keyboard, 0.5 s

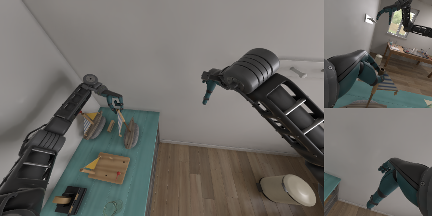R 184 324 335, -8 99 12, 22 -10 97, 96, tips 15 -12 123, 21 106 124, 4 106 125, -13 107 122. L -250 508 360, 26 64 -73, -96 10 -26, 1, tips 21 -34 124, 19 -60 125, 5 -40 64, -10 -38 59. Base. Camera 855, 0 80 60, 100 0 0

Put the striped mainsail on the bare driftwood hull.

L> f69 w1 x1
